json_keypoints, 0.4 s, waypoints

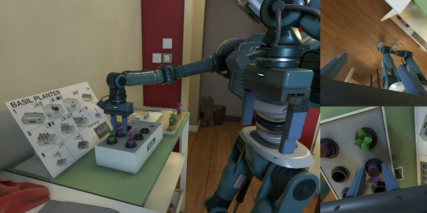R 564 -121 109, 0 0 -100, 89 -45 0, 35. L 253 329 293, 0 -1 -100, 0 -100 1, 110. Base. Camera 490 643 447, -12 -95 -30, -99 12 0
{"right": {"points": [564.8, -121.4, 228.6, 539.7, -108.6, 108.7, 589.1, -133.3, 108.5]}, "left": {"points": [253.0, 330.7, 412.9, 252.8, 264.5, 293.6, 252.8, 394.5, 292.3]}, "base": [0.0, 0.0, 0.000]}

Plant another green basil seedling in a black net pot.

{"right": {"points": [554.7, -130.2, 277.3, 529.7, -117.4, 157.4, 579.1, -142.0, 157.1]}}
